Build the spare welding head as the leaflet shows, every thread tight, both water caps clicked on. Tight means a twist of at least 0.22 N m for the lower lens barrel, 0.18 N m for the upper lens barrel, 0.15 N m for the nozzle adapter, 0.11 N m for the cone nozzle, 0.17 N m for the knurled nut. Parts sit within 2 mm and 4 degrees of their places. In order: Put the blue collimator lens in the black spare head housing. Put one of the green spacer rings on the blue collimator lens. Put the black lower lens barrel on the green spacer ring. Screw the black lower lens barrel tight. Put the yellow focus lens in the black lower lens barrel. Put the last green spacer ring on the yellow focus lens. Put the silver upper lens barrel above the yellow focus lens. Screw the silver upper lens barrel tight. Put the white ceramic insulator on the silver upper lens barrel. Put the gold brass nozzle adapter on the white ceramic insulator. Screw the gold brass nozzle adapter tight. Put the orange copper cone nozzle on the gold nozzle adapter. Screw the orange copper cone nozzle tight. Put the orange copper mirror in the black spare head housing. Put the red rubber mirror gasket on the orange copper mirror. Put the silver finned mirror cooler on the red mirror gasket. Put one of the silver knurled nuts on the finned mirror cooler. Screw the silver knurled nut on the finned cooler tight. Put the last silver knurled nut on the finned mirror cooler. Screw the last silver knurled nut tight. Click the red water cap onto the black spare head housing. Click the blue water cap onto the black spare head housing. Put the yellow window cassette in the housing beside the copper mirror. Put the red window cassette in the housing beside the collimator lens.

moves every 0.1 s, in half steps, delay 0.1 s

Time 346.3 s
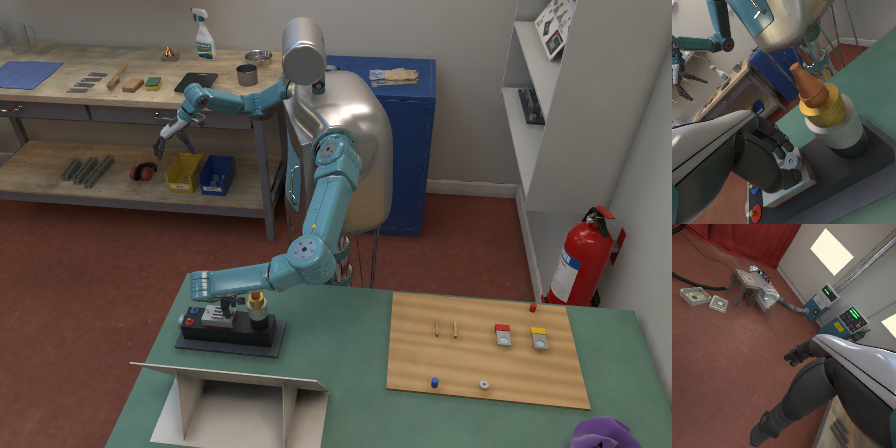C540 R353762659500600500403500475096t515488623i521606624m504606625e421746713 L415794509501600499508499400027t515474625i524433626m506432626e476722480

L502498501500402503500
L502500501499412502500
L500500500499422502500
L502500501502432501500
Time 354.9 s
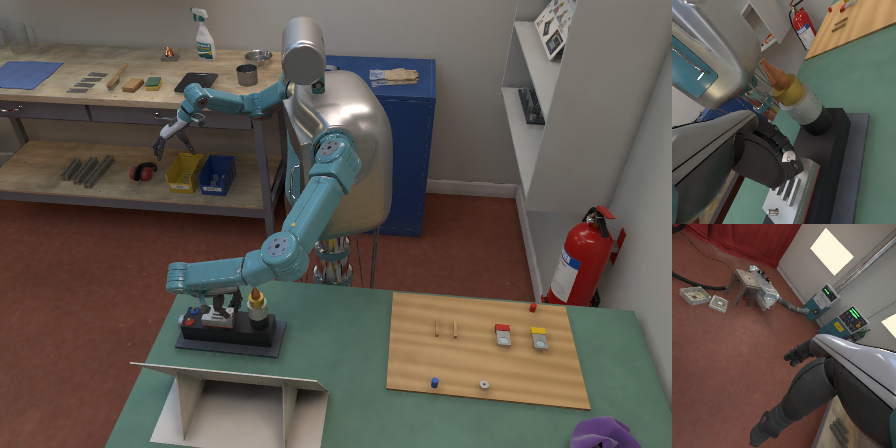C540 R353762659500600500403500475096t515488623i521606624m504606625e421746713 L414796509500600500429500430011t523466623i523437625m505442624e460726487

L505498496498530499500t491469486m500510495
L505498496
Lt489470486i498518493
hold
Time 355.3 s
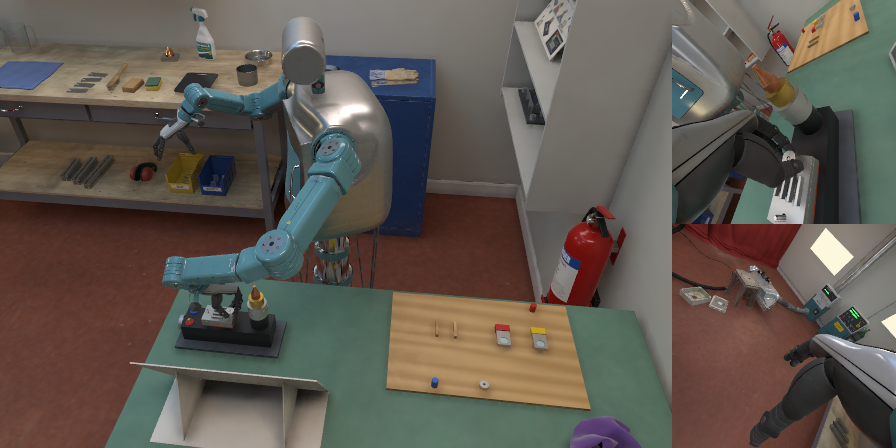C540 R353762659500600500403500475096t515488623i521606624m504606625e421746713 L414796509500600500418500443011t524466624i523437625m505442624e457726489

L500500500500500500500t487470485
hold
hold
L503500500t486470486
Lt491473489i497515495m501509496
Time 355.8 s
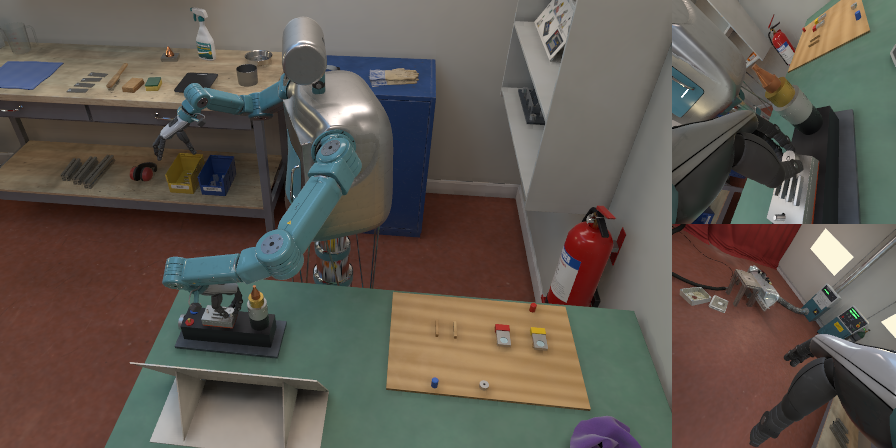C540 R353762659500600500403500475096t515488623i521606624m504606625e421746713 L414796509500600500419500442011t523465623i525437625m505442624e457726489

L504498498500496500500t495489496i499506498m501504498
L505498496500488500500t500500499i500499500m500499500
L505498496498480499500t500501500i500499500
L505498496498472499500t499501500i500498500m500498500
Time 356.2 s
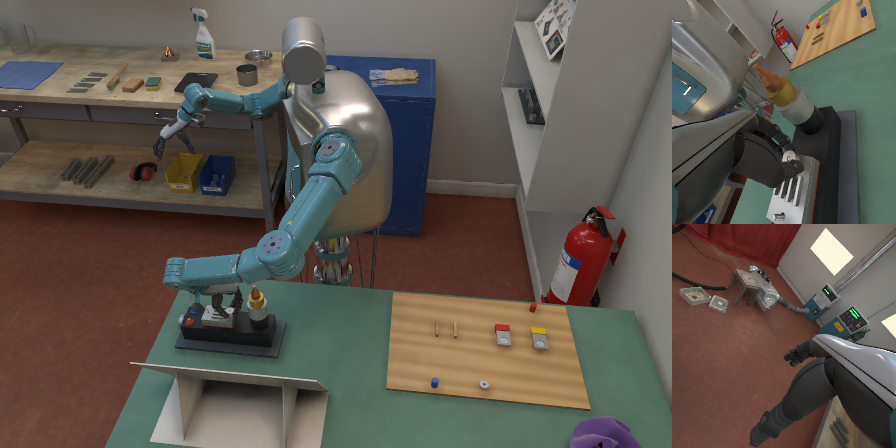C540 R353762659500600500403500475096t515488623i521606624m504606625e421746713 L414796509500600500421500438013t524467624i525437625m505442624e458726488

L505500496500474500500t499501500i500498500m500498500
L502500497500480500500t499503500i500495500m500495500
L501500498500488500500t496505500i499497500m501494500
Lt494505500m501493500
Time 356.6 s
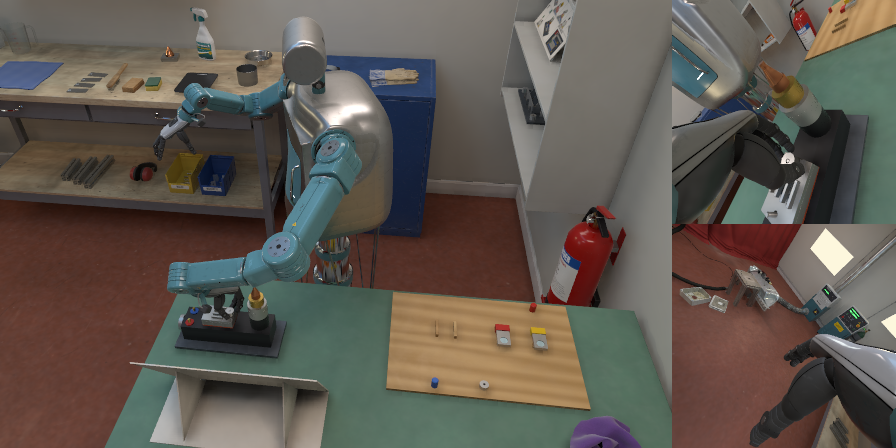C540 R353762659500600500403500475096t515488623i521606624m504606625e421746713 L415796509500600500433500426019t523470624i525434625m505438625e461726487

Lt494503500m502496500
hold
Lt498500500
hold
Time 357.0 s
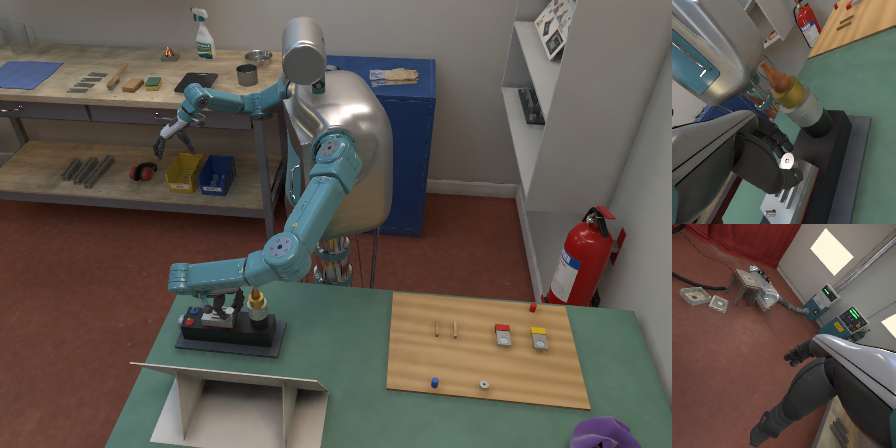C540 R353762659500600500403500475096t515488623i521606624m504606625e421746713 L415796509500600500435500424028t517474624i524432625m507432625e462726487

L499500502t498500500
Lm500500501
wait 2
L501476493500494500500t497500501
L503450480500486500500
L517438452500466500500t499500500
L530436429500448500500
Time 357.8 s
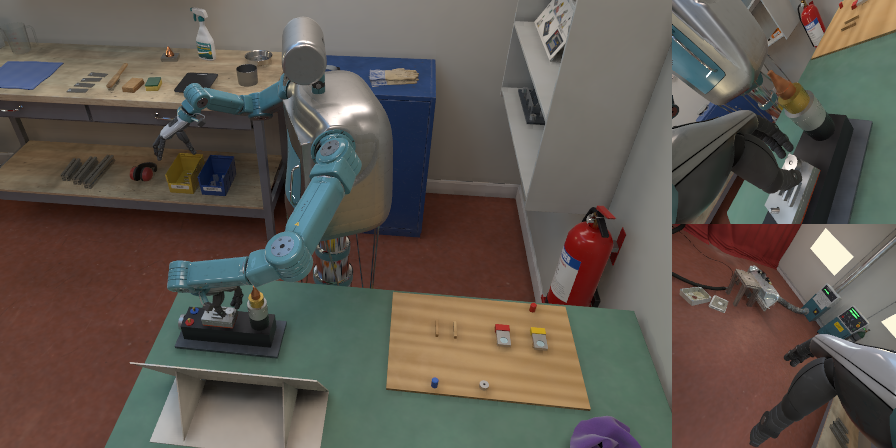C540 R353762659500600500403500475096t515488623i521606624m504606625e421746713 L415791507500600499439500421028t514475625i524432625m507432626e464724485

L545442419501436498500t501500500
L551450428501436498500t501500500
L534470456500458500500
L512490484
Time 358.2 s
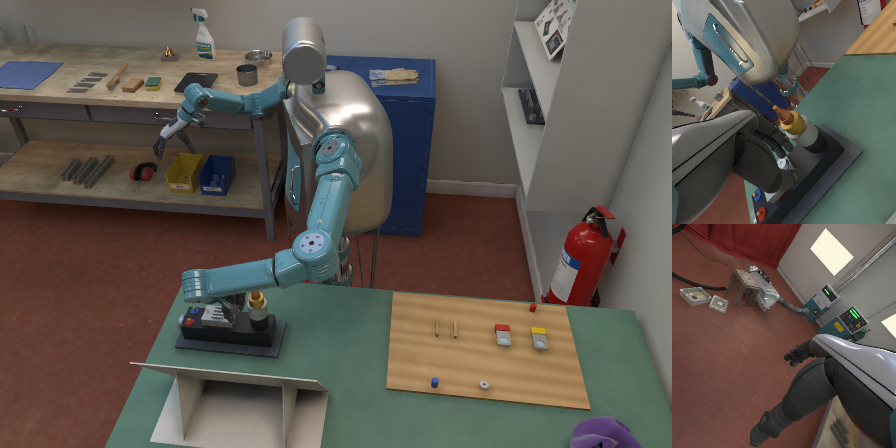C540 R353762659500600500403500475096t515488623i521606624m504606625e421746713 L424779492501600500477500403028t515475625i524432625m507432626e481716478

hold
hold
L500500500500500500500
hold
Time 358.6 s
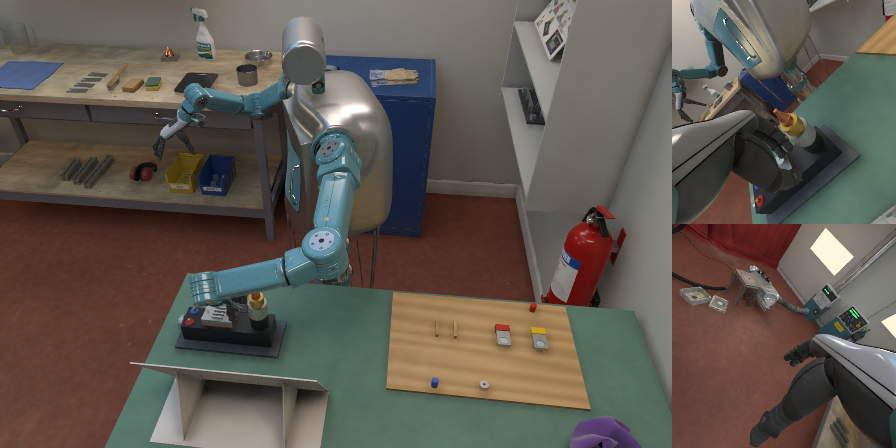C540 R353762659500600500403500475096t515488623i521606624m504606625e421746713 L425778490500600500484500401028t515474625i524432625m507432626e484714477

Le503514502
Le502524504
Le504528505
Le501528506
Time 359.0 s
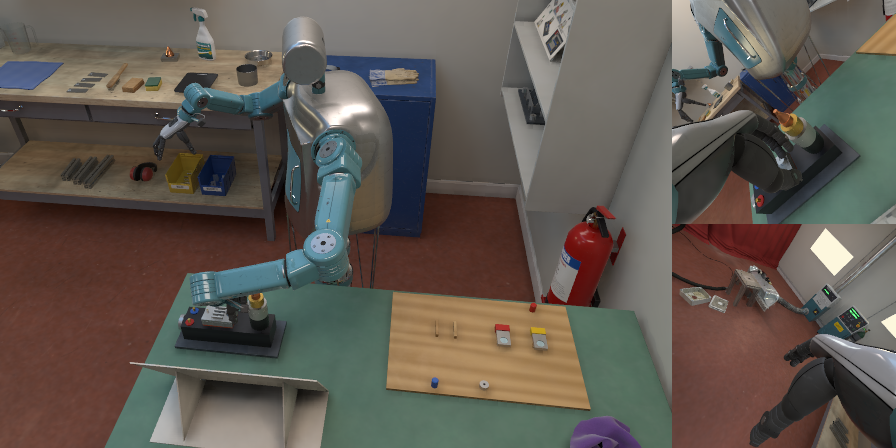C540 R353762659500600500403500475096t515488623i521606624m504606625e421746713 L425777490500600500484500401028t515474625i524432625m507432626e485717477

Le502530507
Le501532508
Le500534510
Le499536512
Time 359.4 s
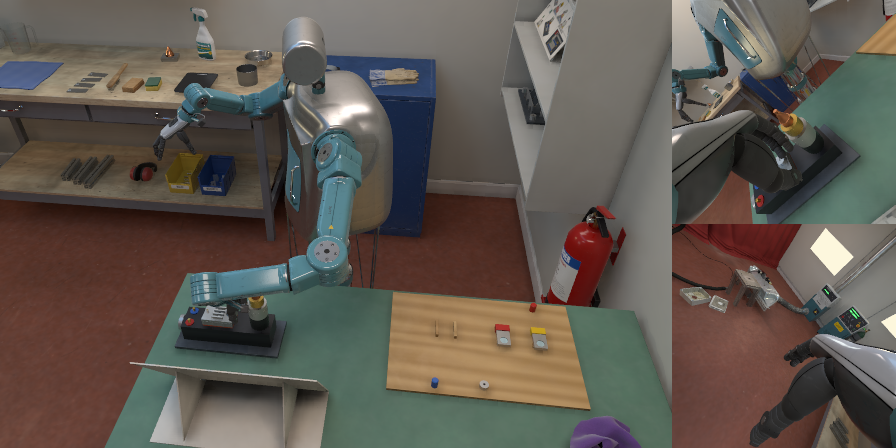C540 R353762659500600500403500475096t515488623i521606624m504606625e421746713 L425777490500600500484500401028t515474625i524432625m507432626e485723479

Le497538513
Le495540516
Le492542519
Le492534517
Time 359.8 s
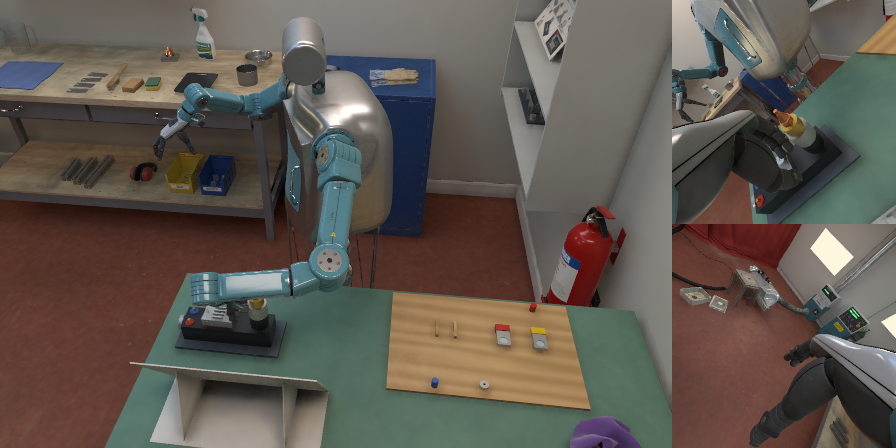C540 R353762659500600500403500475096t515488623i521606624m504606625e421746713 L425777490500600500484500401028t515474625i524432625m507432626e485731482

hold
L500500500
hold
hold
L502498501500498500500
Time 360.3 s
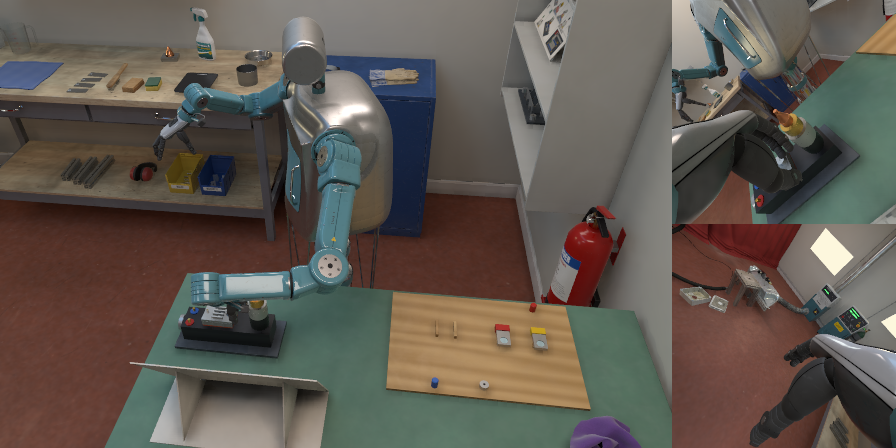C540 R353762659500600500403500475096t515488623i521606624m504606625e421746713 L425777490500600500484500401028t515474625i524432625m507432626e484735484

L508488499500482500500
L518478496500468500500e548474484
L531482493500464500500
L541490494500468500500
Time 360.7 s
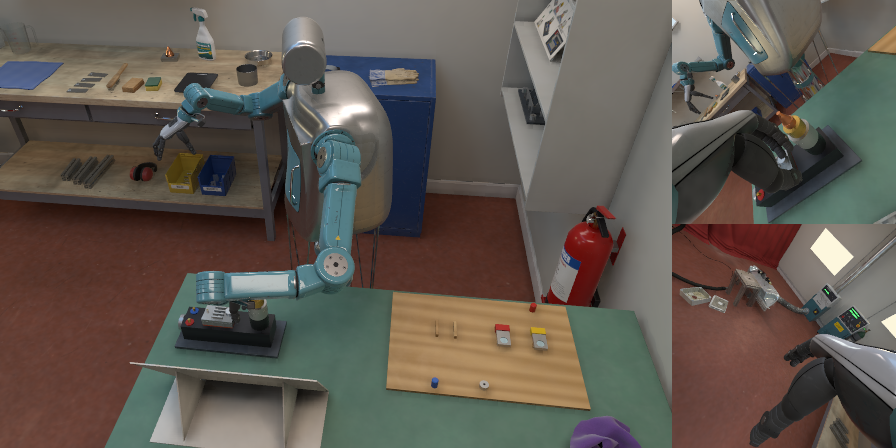C540 R353762659500600500403500475096t515488623i521606624m504606625e421746713 L427775489500600500496500400028t515474625i524432625m507432626e489733482

L543496493502472501500
L543496493502474501500e568460494
L548500494500474500500e567490509
L556506493501472498500e572524525
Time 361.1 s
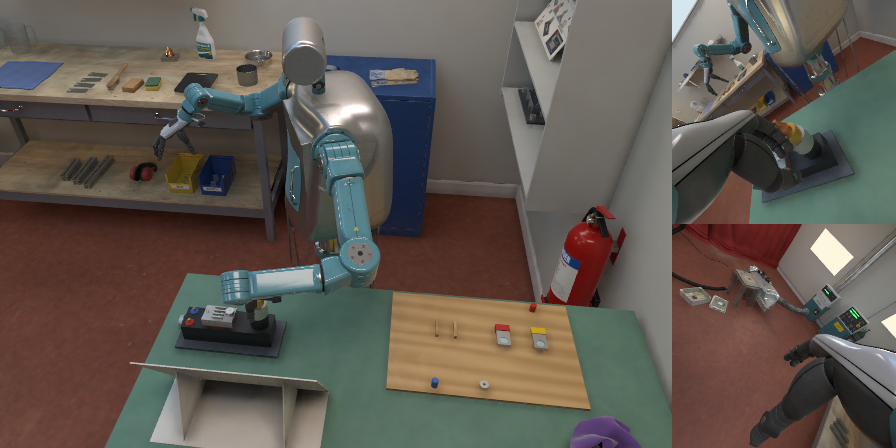C540 R353762659500600500403500475096t515488623i521606624m504606625e421746713 L436774488500600500518500402028t515474625i524432625m507432626e504724480

L564510489501470498500
L571510487500466500500
L588512485500454500500
L602516483501446498500
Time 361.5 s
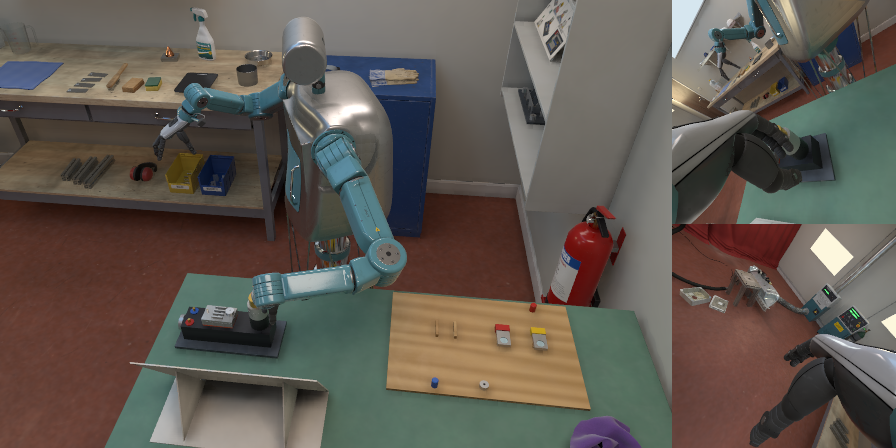C540 R353762659500600500403500475096t515488623i521606624m504606625e421746713 L449775486500600500539500408028t515474625i524432625m507432626e520732487

L608518482500442497500
L608518482498442499500
L608518482498442499500
L608518482500442497500
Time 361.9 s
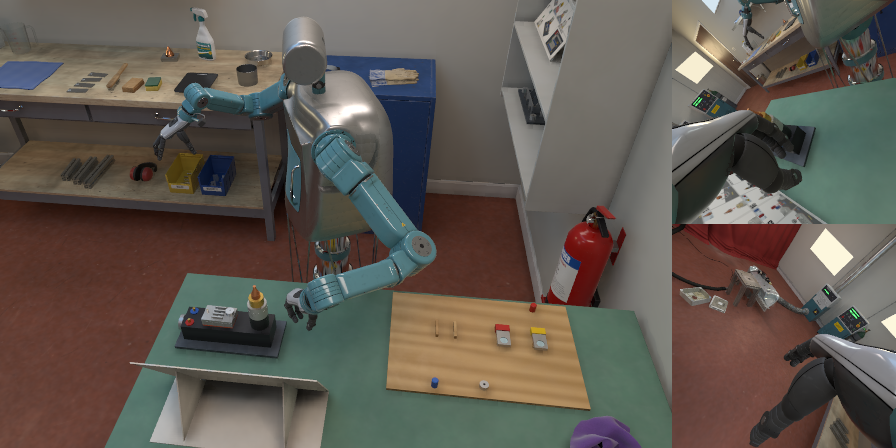C540 R353762659500600500403500475096t515488623i521606624m504606625e421746713 L471779482500600500573500432028t515474625i524432625m507432626e540742507

L606516484501442498500
L606518484500442500500
L606518484498442499500
L608518482498442499500
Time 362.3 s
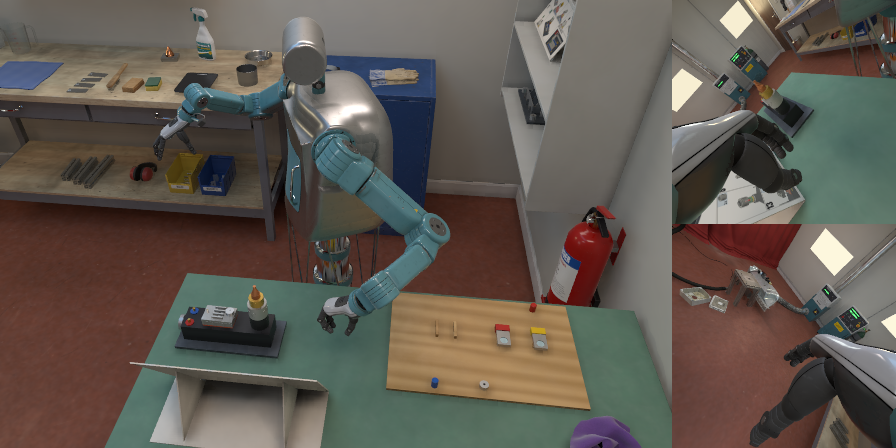C540 R353762659500600500403500475096t515488623i521606624m504606625e421746713 L494782479500600500595500469028t515474625i524432625m507432626e551744528

L608516482500442500500e507514569
L605516483500442500500e490528558
L605518483501442498500e489522550
L606518484500442497500
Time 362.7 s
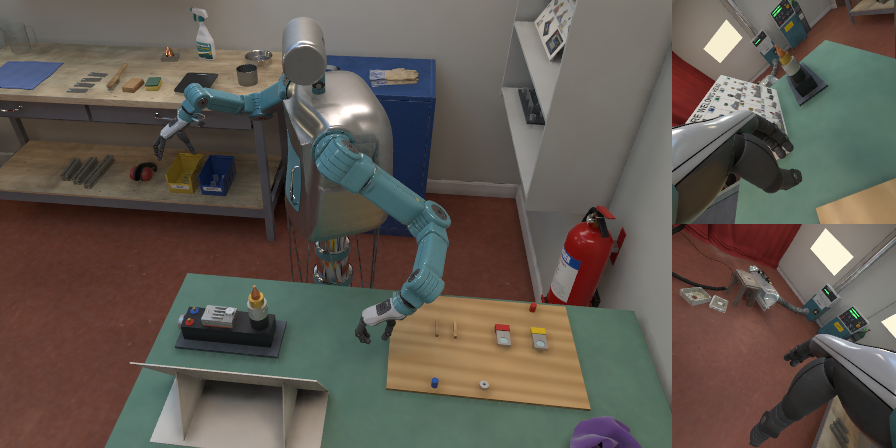C540 R353762659500600500403500475096t515488623i521606624m504606625e421746713 L517786475499600500599501512028t515474625i524432625m507432626e553747543

L606518484498442499500
L606518484498442499500
L606518481501442498500
L606518481501442498500
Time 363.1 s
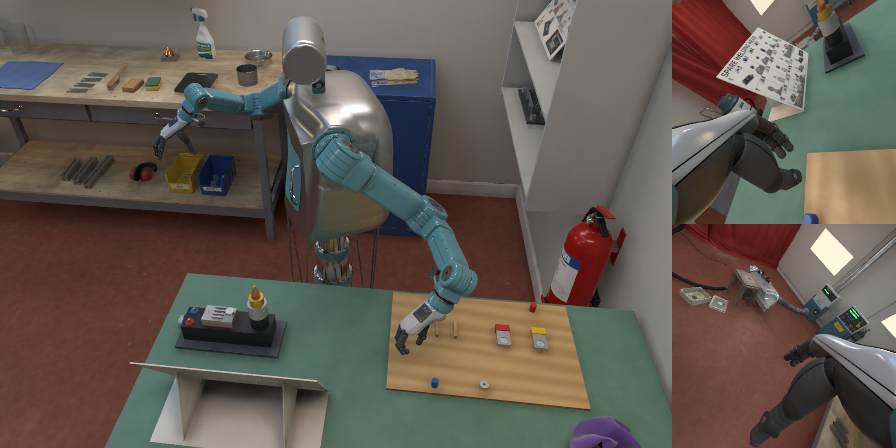C540 R353762659500600500403500475096t515488623i521606624m504606625e421746713 L540790471500600500585500553028t515474625i524432625m507432626e553748551

L606518481498442499500
L605516483498442499500
L605518483498446499500
L603522481500448497500
